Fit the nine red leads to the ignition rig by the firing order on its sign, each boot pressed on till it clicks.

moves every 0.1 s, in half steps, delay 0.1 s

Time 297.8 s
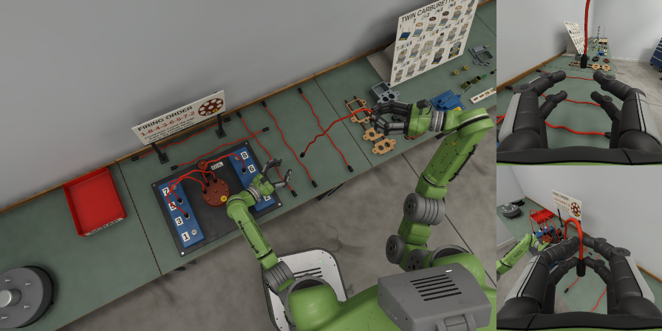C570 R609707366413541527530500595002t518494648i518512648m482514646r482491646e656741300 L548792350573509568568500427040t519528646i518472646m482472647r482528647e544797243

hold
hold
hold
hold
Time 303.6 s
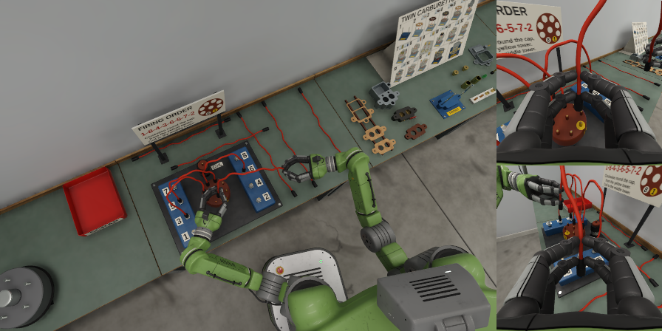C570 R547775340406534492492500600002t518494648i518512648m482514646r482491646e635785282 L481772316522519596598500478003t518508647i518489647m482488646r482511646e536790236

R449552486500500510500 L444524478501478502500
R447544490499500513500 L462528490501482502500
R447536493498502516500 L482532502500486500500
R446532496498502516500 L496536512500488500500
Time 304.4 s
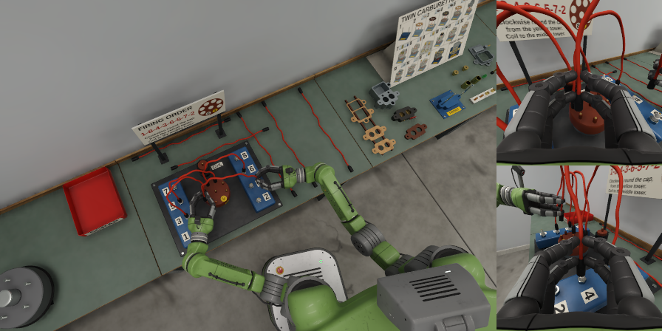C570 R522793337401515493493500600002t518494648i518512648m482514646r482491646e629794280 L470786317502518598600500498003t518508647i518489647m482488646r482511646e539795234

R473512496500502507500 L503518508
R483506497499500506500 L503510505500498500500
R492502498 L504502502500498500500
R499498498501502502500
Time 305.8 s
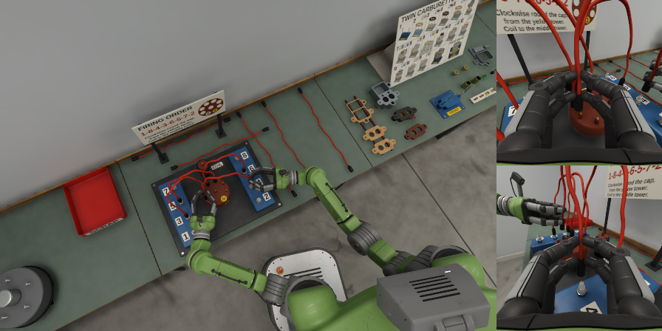C570 R516795337401509494494500600002t518494648i518512648m482514646r482491646e626795281 L470790319499518598600500501003t518508647i518489647m482488646r482511646e542797234

L503498498
hold
R502504499 L504504499
R504514499 L506514501503500501500
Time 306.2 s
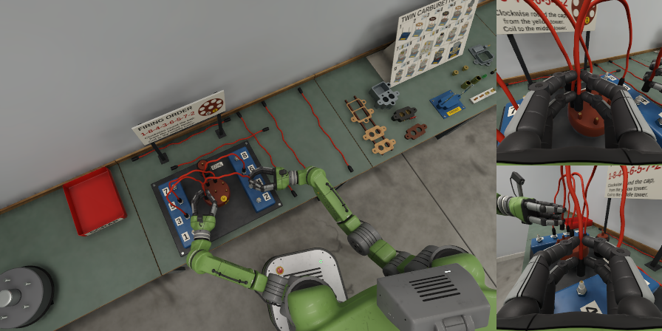C570 R516795337401509494494500600002t518494648i518512648m482514646r482491646e626795281 L470790319499518598600500501003t518508647i518489647m482488646r482511646e542797234

R507520500 L508520502
R507520500 L508522502
R504518499 L506518501
R502518499 L503518498
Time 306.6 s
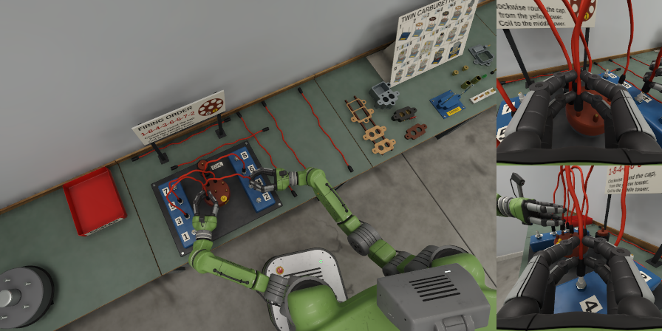C570 R517800338401509494494500600002t518494648i518512648m482514646r482491646e627796280 L471795320499517599600500501003t518508647i518489647m482488646r482511646e544798233

R503518498 L502516496
R503516498 L501516494
R504516499 L503516493m500532482
R504516499 L502516496
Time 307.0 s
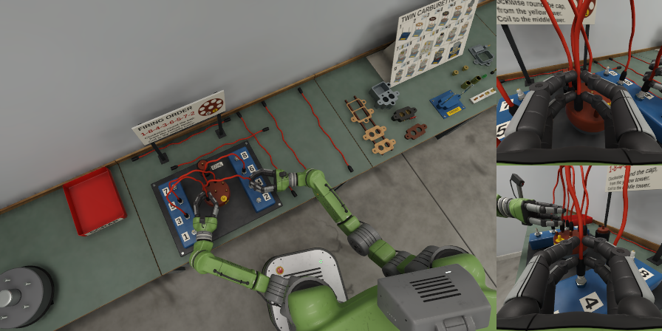C570 R517802338400508494494500600002t518494648i518512648m482514646r482491646e627797280 L471798319499516599600500501003t518508647i518489647m482488646r482511646e544799233

R503516498
hold
L503510498
hold
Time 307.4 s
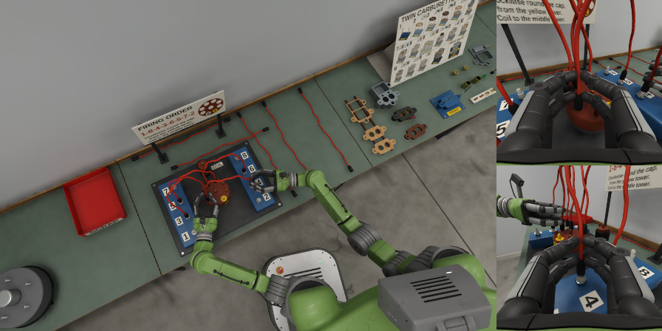C570 R517803338400508494494500600002t518494648i518512648m482514646r482491646e627797280 L471798319499516599600501501003t518508647i518489647m482488646r482511646e544799233

hold
R503522498t500530481i500460473m500463477r500536476 L502520496t500471482i500540473m500537476r500465477
R503532498t500538471i500450458m500452463r500546462 L502530496t500463473i500550458m500547462r500455464
R503540498t501539470i500448456m500451461r500547460 L502536499t500462471i500551456m500548460r500453461
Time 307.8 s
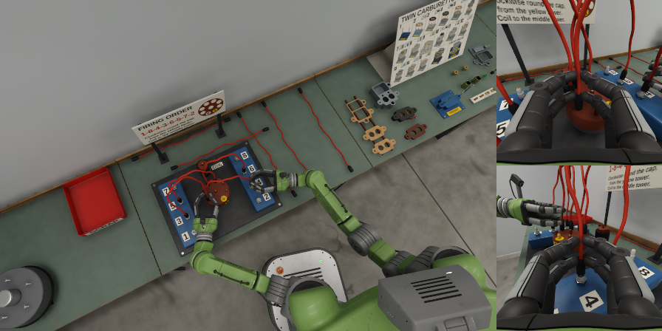C570 R517804338400507494494500600002t518494648i518512648m482514646r482491646e627797280 L471798319498515599600501501003t518508647i518489647m482488646r482510646e544799233

R502548499499500496500 L500534500t500462471
R500542500r500546460 L501536502m500549460
Li500551456
L501536502
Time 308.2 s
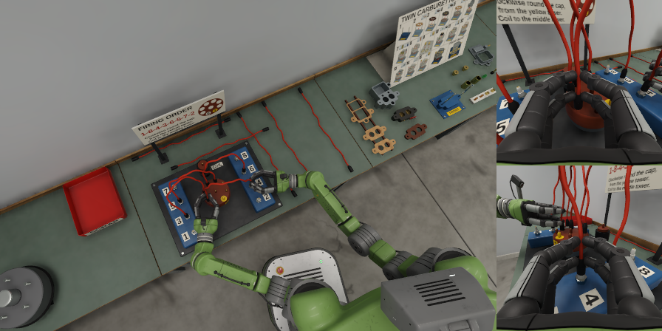C570 R518805337400505495494498600001t518495647i518512647m482514646r482492646e626798281 L471799318498514599600502502002t518508647i518489647m482488646r482510645e544800233

R501542502
hold
Rt500539470
R500540500 L499534503
R500524500 L499522503
R500510500 L501508502
R501500502 L501500502
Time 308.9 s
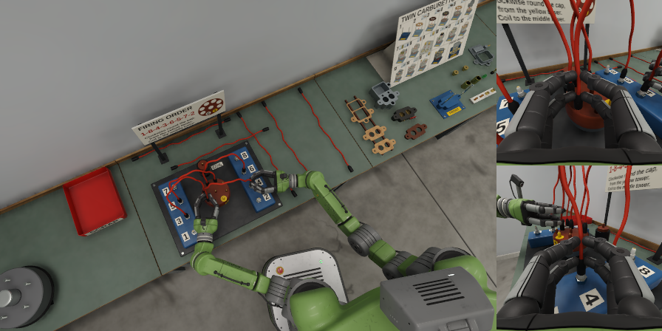C570 R518805337400506495494499600001t518495647i518512647m482514646r482492646e627798281 L471799318498515599600501502002t518508647i518489647m482488646r482510645e544800233

R501496502 L501496502
R502494499m500451461 L502494499
hold
hold
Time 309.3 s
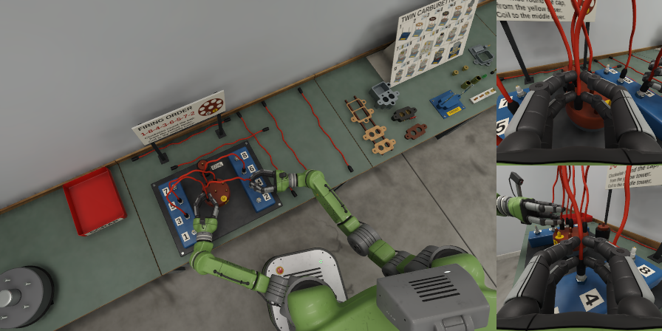C570 R517805338401509494494500600001t518495647i518512647m482513646r482492646e627798280 L471799319499517599600500501002t518508647i518489647m482489646r482510645e545799233

Rt500535474i500452462m500454466r500543465 L503496498t500466475i500548461m500545465r500457467
Rt500518487i500469481m500471484r500525484 Lt500482488i500530481m500528483r500474485
R503498498t500495497i500496496m500496497r500499498 L503498498t500503497i500503496m500503497r500499498
R504498499t500487499i500507499m500505500r500489500 L503500498t500511500i500491499m500493500r500509501
R507500500t501487500i500510500m500506500r500488501 L503500493t500511500i500489500m500492500r500510501
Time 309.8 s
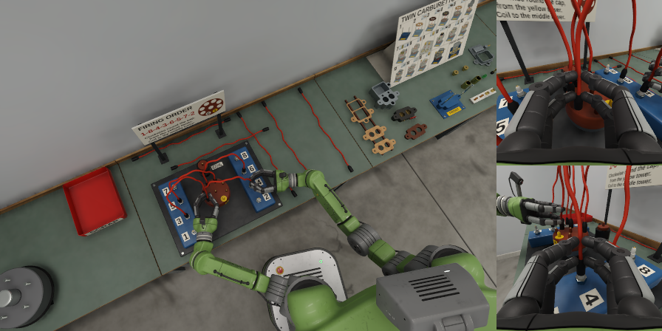C570 R517805338401509494494500600003t518492647i518511646m482514646r482491646e627798280 L471799319499517599600500501003t518510646i518490646m482488646r482511646e545799233

R513500498t501489501i500511501m500507501r500489501 L504500488t500511502i500488502m500492501r500510502
R521500498t500496501i500505501m500503501r500496501 L503498479t500503501i500495501m500496501r500504501
R529496500t500501500i500501500 L501494470i500500501m500499500
R542490501i500499500r500502500 L502488457t500498500m500501500r500499500
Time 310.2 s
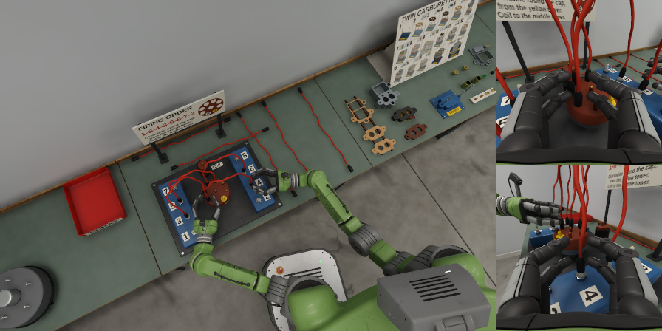C570 R520804338401509494494500600025t519479647i518521646m482520646r482479646e628798279 L471799316499517599600500501026t518521647i518479647m482480647r482521647e545799232

R554484502 L504480446r500499500
R564472505i500499500 L504466442r500499500
R569462506500502500500 L503454444
R573454511499506498500 L502436453
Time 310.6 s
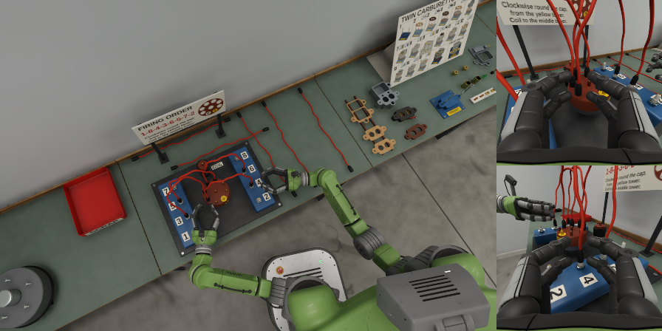C570 R531801339401509495495500600023t519481646i518520646m482519647r482481646e634799276 L471795305498517599600500502022t518519647i518481647m482481646r482520647e547798231

R576448516499510498500 L502422464
R576442523499512496500 L503408479
R577436528499516496500 L502398492
R578434529499518496500 L502392496
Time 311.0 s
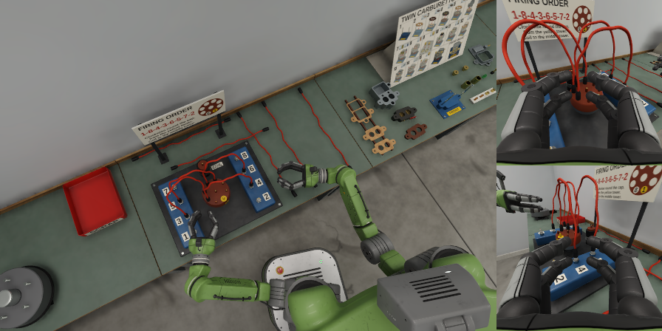C570 R547790342401511502502500600022t519481646i518519646m482519647r482481646e640798272 L471778297498517599600500502022t518519647i518481647m482481646r482519647e545794231

R579434531499518496500 L503390498
R577434532498518497500 L502392499
R576434530497518495500 L503396501
R578434529498518494500 L513406508500504500500
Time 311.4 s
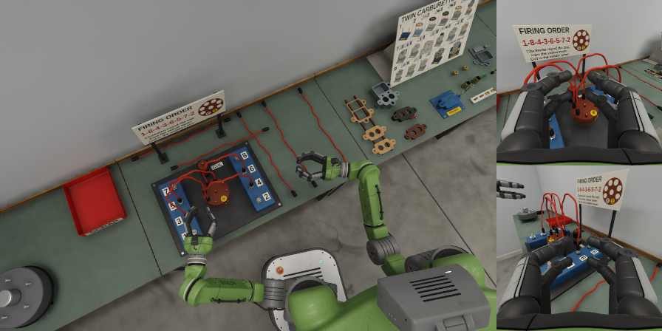C570 R564775350402514515516501599022t519481646i518519646m482519647r482481646e644794271 L471755297499517598600500501022t518519647i518481647m482481646r482519647e536787231

R578432529499518496500 L524420518500506500500e461476507
R576432530499520496500 L540440531501510502500e472488512
R576434530499520496500 L554462543499514503500e482498517
R576434530499518496500 L567482556498518501500e491506523
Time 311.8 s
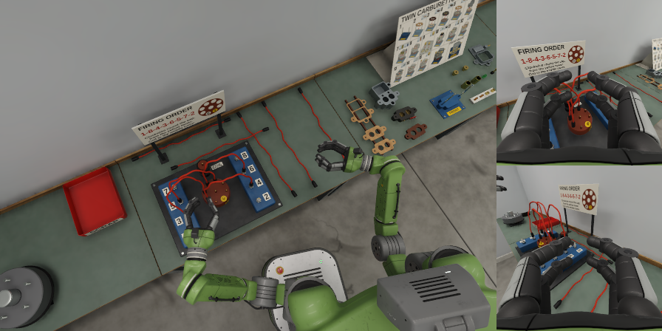C570 R581761357406518529530502596022t519481646i518519646m482519647r482481646e647790274 L476737302503518598600500497022t518519647i518481647m482481646r482519647e528781233

R576436530498518494500 L575492565497520499500
R576434530498520494500 L581496569497520499500
R575436529499520496500 L581498569497522502500
R567444524499516496500 L579500567497522502500
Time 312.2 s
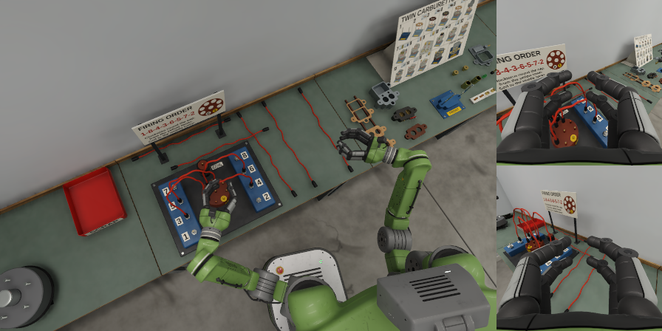C570 R598747364412523541543501590022t519481646i518519646m482519647r482481646e650783280 L493735316517520597598500483022t518519647i518481647m482481646r482519647e528782239

R554452519499514496500 L579500567498522501500
R538466513501510497500 L579500570498522501500
R524478508502506499500 L579498570498522501500
R512488504500504500500e505496511 L579498570496522501500
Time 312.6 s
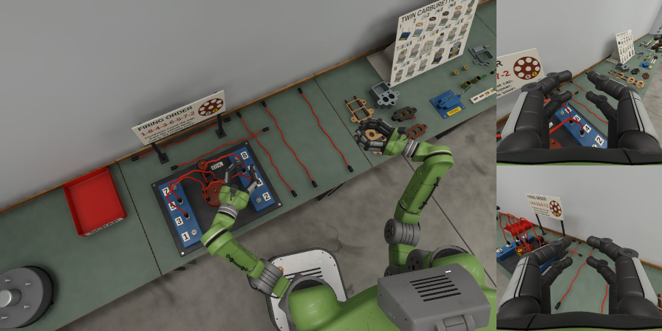C570 R611737369417526550552500586022t519481646i518519646m482519647r482481646e654776285 L511735331532522592594501466022t518519647i518481647m482481647r482519647e530781246

Re502504513 L577500566496520501500
R502498499 L568500558498518501500
L558500550498516501500
L541500535500512500500
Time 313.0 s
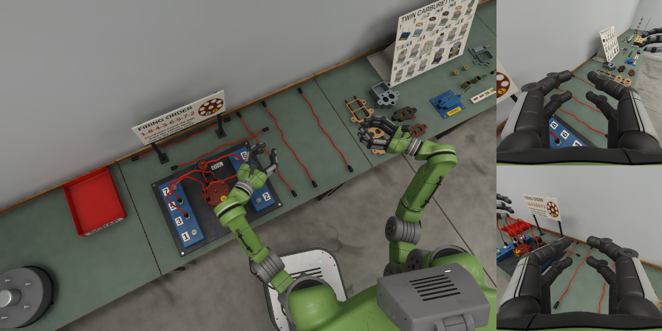C570 R612735370418526551553500585022t519481646i518519646m482519647r482481646e655776287 L528735346546525585588500452022t518519647i518481647m482481647r482519647e531778255

L523498520500506500500
L510500508500502500500
L504500502
hold
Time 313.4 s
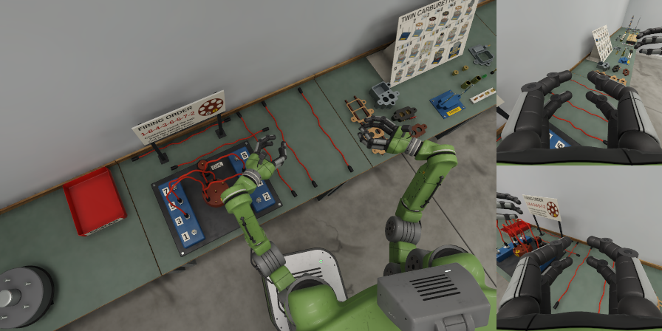C570 R612735370418526551553500585022t519481646i518519646m482519647r482481646e655776287 L534735352551526582585500447022t518519647i518481647m482481647r482519647e531777259

L501498497
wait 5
R499500496 L498500497
hold
hold
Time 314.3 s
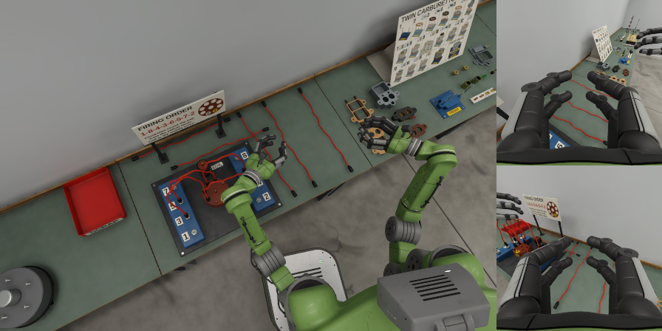C570 R612735370418526551553500585022t519481646i518519646m482519647r482481646e655776287 L534735352551526582585500447022t518519647i518481647m482481647r482519647e531777259

hold
B499503498
B496511492
B491523484
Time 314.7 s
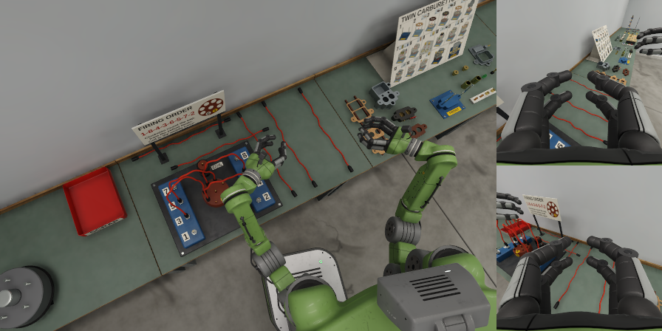C570 R612736370418525552554501584022t519481646i518519646m482519647r482481646e654776286 L534735352551526582585500447022t518519647i518481647m482481647r482519647e531777259

B486535477
B483545471
B481552466
B479557463
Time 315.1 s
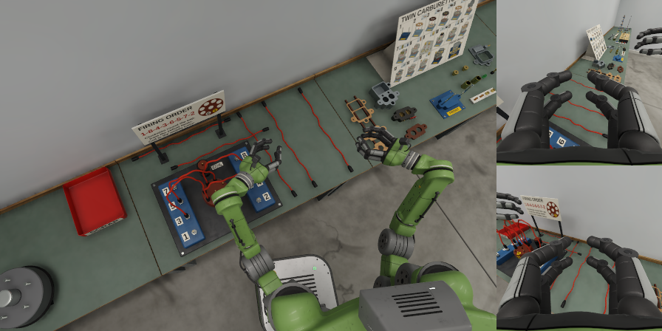C570 R609735359423525558560500580022t519481646i518519646m482519647r482481646e646776274 L529735347557525578580500440022t518519647i518481647m482481647r482519647e521777255

B478558461
B479557462
B481553465
B483547469
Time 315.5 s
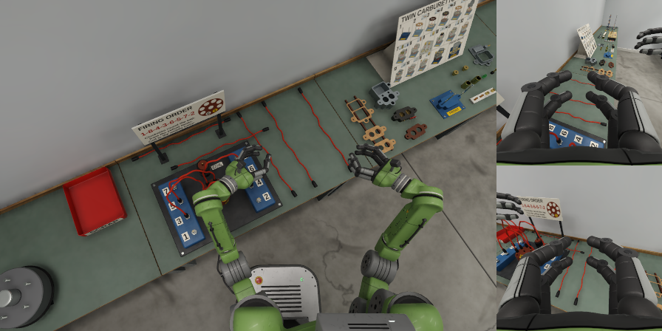C570 R601735343430526567569500572022t519481646i518519646m482519647r482481646e629776255 L521735341566525570573500431022t518519647i518481647m482481647r482519647e503777251

B486537475
R506500501 B490526482
B495514490
hold
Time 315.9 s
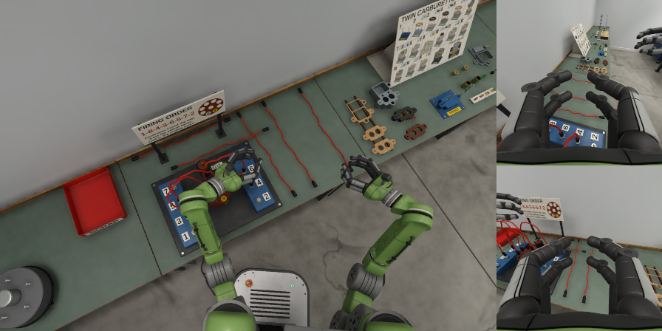C570 R595735334435526571574500567022t519481646i518519646m482519647r482481646e616776243 L515735338571525566568500427022t518519647i518481647m482481647r482519647e490777249

hold
hold
hold
hold
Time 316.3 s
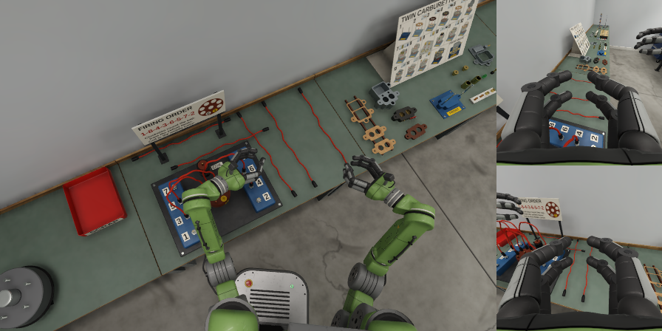C570 R597736335435525571574501567022t519481646i518519646m482519647r482481646e615776243 L517735338571526565568500426022t518519647i518481647m482481647r482519647e489777250

hold
hold
hold
hold
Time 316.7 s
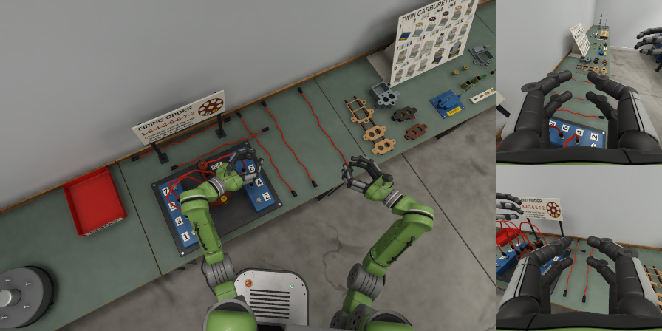C570 R596735335435526571574500567022t519481646i518519646m482519647r482481646e615776243 L516735338571525566568500426022t518519647i518481647m482481647r482519647e489777249

hold
R496528505489502491500t500494500i500505500m500505500r500495500
R490558514475504481500t500491500i500509500m500509500r500491500
R488570518470506477500i500508500
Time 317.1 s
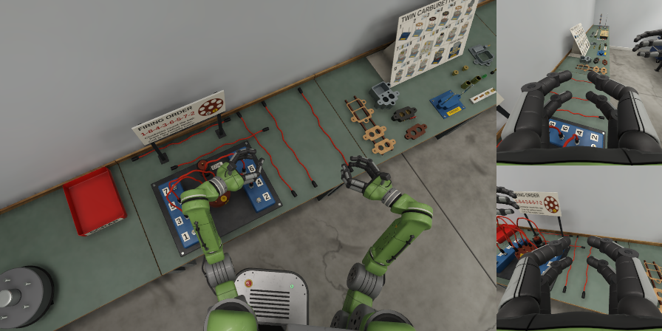C570 R596740336437533570575501567027t519478646i518521646m482521647r482479646e615776243 L516735338571526566568500426022t518519647i518481647m482481647r482519647e489777249

R489570520470506477500
R491568518470506477500
R490568517470506477500
R490570517470504477500
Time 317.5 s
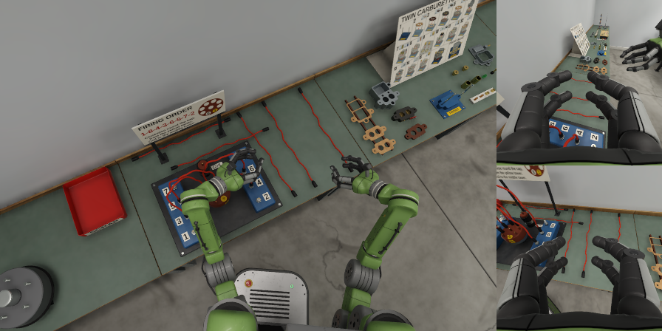C570 R594757340448559562578503563039t519472646i518528646m482528647r482472647e611773247 L516735338571526566568500426022t518519647i518481647m482481647r482519647e489777249

R490570517470504477500
R489568520471506479500
R489570520471506479500
R489570520470506477500
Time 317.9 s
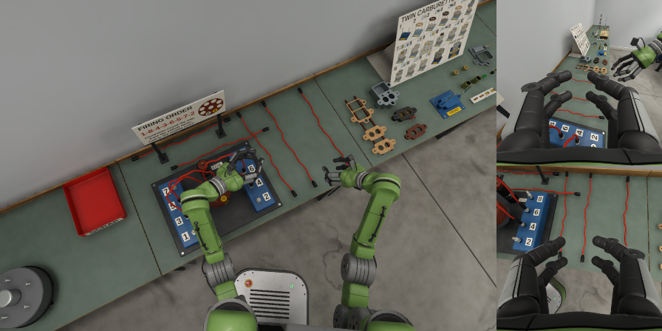C570 R592773345461579547580504559040t519472646i518528646m482528647r482472647e607769252 L516735338571526566568500426022t518519647i518481647m482481647r482519647e489777249

R489568520471506476500e477490540
R488570518473506478500e477492545
R489572520471506479500e477490547
R489572520470504477500e474486551
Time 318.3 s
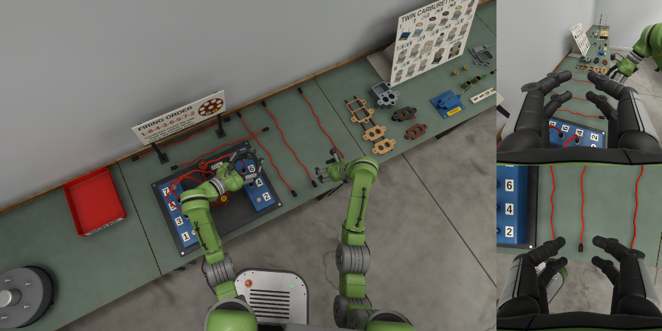C570 R590790349477593528583503555040t519472646i518528646m482528647r482472647e602767261 L516735338571526566568500426022t518519647i518481647m482481647r482519647e489777249

R489572520473504478500
R490574517477504480500
R491576516479504483500
R493572512484504487500
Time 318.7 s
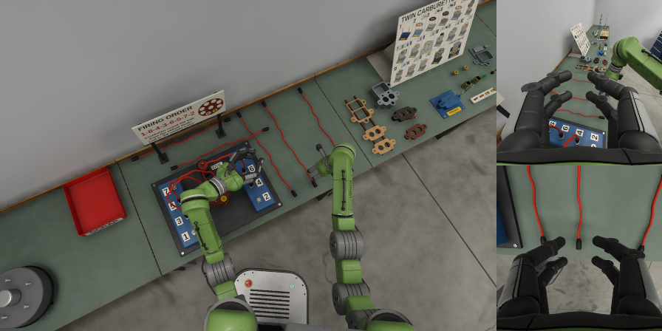C570 R588807353494600508585502552040t519472646i518528646m482528647r482472647e597764272 L516735338571526566568500427022t518519647i518481647m482481647r482519647e489777249

R497562507489504491500
R498548501
R500530500502500499500
R501516497
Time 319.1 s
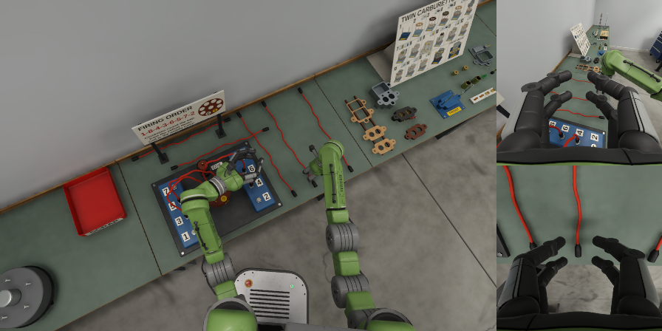C570 R587820354500600500586500550040t519472646i518528646m482528647r482472647e594764278 L516735338571526566568500426022t518519647i518481647m482481647r482519647e489777249

R501504497500500500500
hold
R502500499
hold
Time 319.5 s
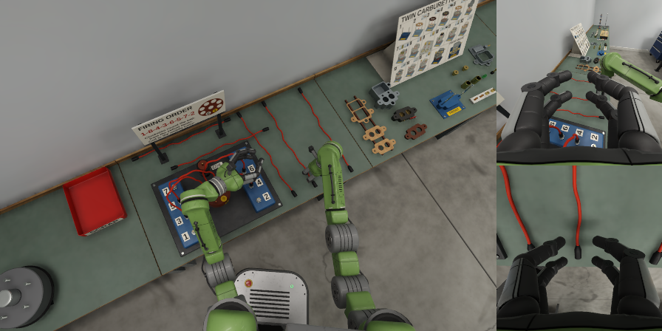C570 R587821354500600500586500550040t519472646i518528646m482528647r482472647e594765278 L516735338571526566568500426022t518519647i518481647m482481647r482519647e489777249

hold
R499524496t500502500i500498500m500497500r500503500
R499548491t500505500i500495500m500494500r500505500
R499552491501502502500
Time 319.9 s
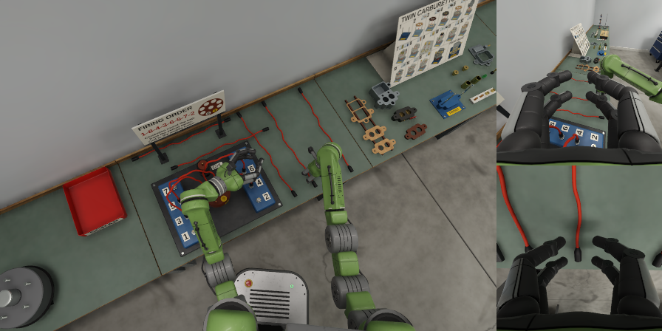C570 R587825354500600499586500550038t519473646i518527646m482527647r482473647e594766277 L516735338571526566568500426022t518519647i518481647m482481647r482519647e489777249

R499544496503502501500t500505500i500495500m500494500r500505500e499530496 Le499498503
R499532496t500505500i500495500m500494500r500505500e501522497
R499520496t500505500m500494500r500505500e498512501 Le499498503
R501508497t500505500i500495500m500494500r500505500
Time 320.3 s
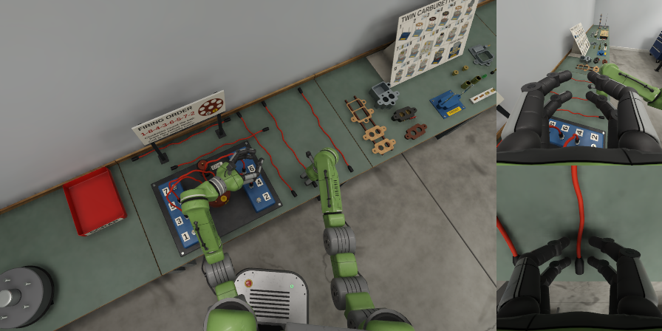C570 R587834353500600500587500550025t519480646i518521646m482520647r482479647e594772276 L516735338571526565568500426022t518519647i518481647m482481647r482519647e489777249

Rt500505500i500495500m500494500r500505500
R501502497t500504500m500495500r500505500
Rt500504500i500495500m500494500r500505500
Rt500504500i500495500m500494500r500505500
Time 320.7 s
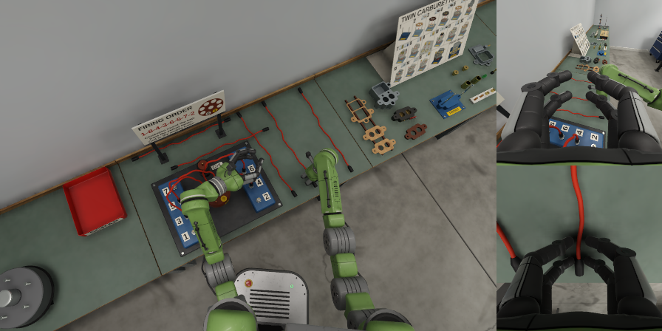C570 R587834353500600501587500550015t519485646i518516646m482515647r482484647e594773276 L516735338571526566568500426022t518519647i518481647m482481647r482519647e489777249

Rt500504500r500505500
Rt500504500i500495500m500499499r500500499
Rt500504500i500495500m500500499r500500499
Rt500504500i500495500
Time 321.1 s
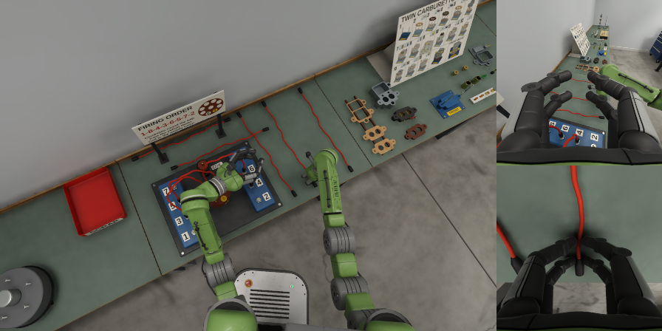C570 R587834353500600501587500550005t519490646i518511647m482513647r482486647e594773276 L516735338571526566568500426022t518519647i518481647m482481647r482519647e489777249

Rt500505500i500495500
Rt500506500i500494500
Rt500506499i500493499
Rt500506497i500492496m500494498r500505498
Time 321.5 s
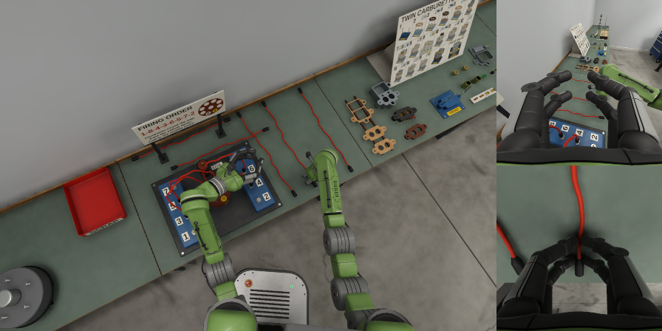C570 R587834353500600501587500550003t518492648i518510648m482514647r482485646e594773276 L516735338571526566568500426022t518519647i518481647m482481647r482519647e489777249

Rt500515492i500479489m500481492r500518492
Rt500523487i500468481m500471485r500529486
Rt500526485i500464478m500468482r500531483
Rm500469482
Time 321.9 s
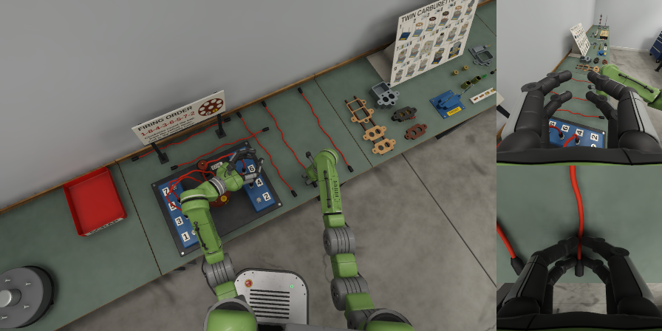C570 R587834353500600501587500550002t518492647i518510647m482511646r482489645e594773276 L516735338571526566568500426022t518519647i518481647m482481647r482519647e489777249

R501500497t500525486r500529484
R501474497501498502500
R503444498503496505500
R504420499508496509500t500520490i500471485m500476488r500522490
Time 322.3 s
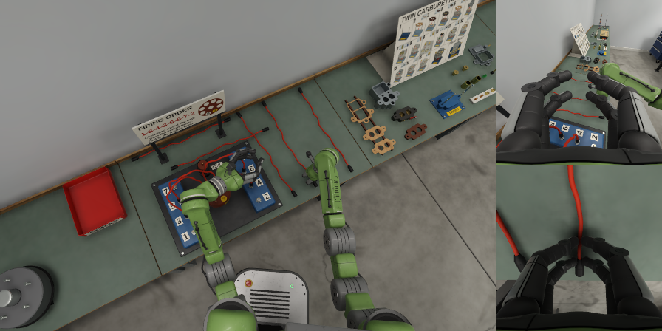C570 R587831353499600502586500550002t518493647i518510648m482511646r482489645e594772275 L516735338571526565568500426022t518519647i518481647m482481647r482519647e489777249

R506414498513494513500t500521489i500470484m500475487r500523489
R510408500517488518500t500523487i500467481m500472485r500526486
R511404502520486523500t500525485i500465478m500469482r500529483
R511402502523486523500
